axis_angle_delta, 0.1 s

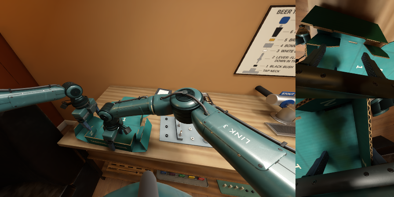R 410 165 21, 0 1 -100, -98 20 0, 85. L 485 300 88, 6 -11 -99, 99 -16 7, 90. Base. Camera 116 0 513, 81 0 -59, 0 -100 0

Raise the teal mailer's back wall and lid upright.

right position: 0.2 0.0 -1.5; gripper: 7.2
left position: 0.0 0.1 -0.4; rotation: -0.12 -0.98 -0.15 0.4; gripper: 9.0
base: 0.0 0.0 0.0
